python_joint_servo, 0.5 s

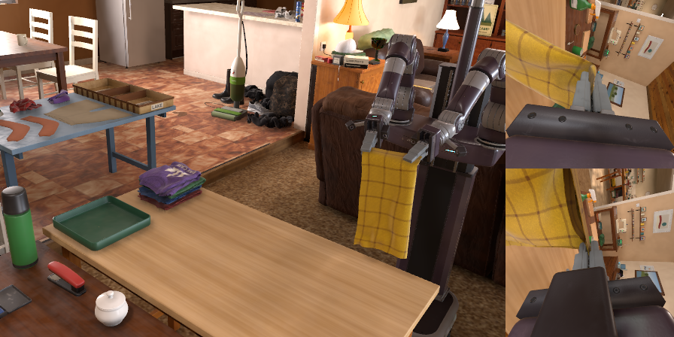R joints -12 18 34 82 -1 -24 -84, 671 -57 1192, 91 20 -35, 36 -1 93, 6. L joints -11 10 48 73 -2 -22 -85, 668 74 1196, 92 -18 -34, 35 0 94, 7. Torso joints 794. Base. Camera 1971 453 1711, -75 -53 -40, -60 80 5
right.servo_j([-0.210, 0.320, 0.596, 1.434, -0.022, -0.425, -1.467])
right.gripper.move(0.006)
left.servo_j([-0.184, 0.181, 0.838, 1.278, -0.030, -0.379, -1.484])
left.gripper.move(0.007)
torso.move(0.794)
base.move(0.000, 0.000, 0.000)

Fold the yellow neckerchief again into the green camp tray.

right.servo_j([-0.208, 0.322, 0.597, 1.433, -0.024, -0.428, -1.466])
right.gripper.move(0.000)
left.servo_j([-0.182, 0.183, 0.838, 1.278, -0.033, -0.381, -1.480])
